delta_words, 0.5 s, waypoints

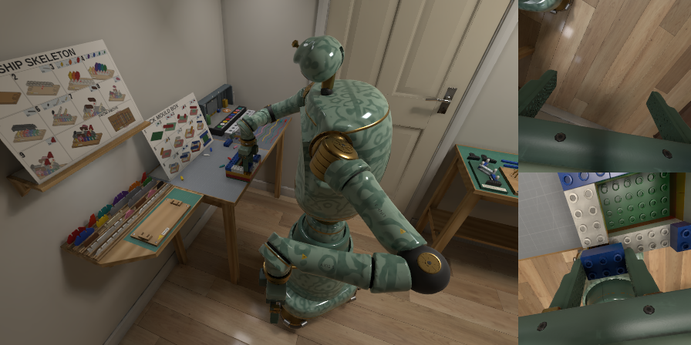R -50 705 973, 0 100 0, 35 0 94, 47. L 46 709 352, 0 100 0, -10 0 -100, 110. Base. Camera 792, 0 61 79, 100 0 0

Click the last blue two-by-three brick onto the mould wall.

R left 1 down 21 away 1 tipaway 0 close 10 L right 0 B500500500
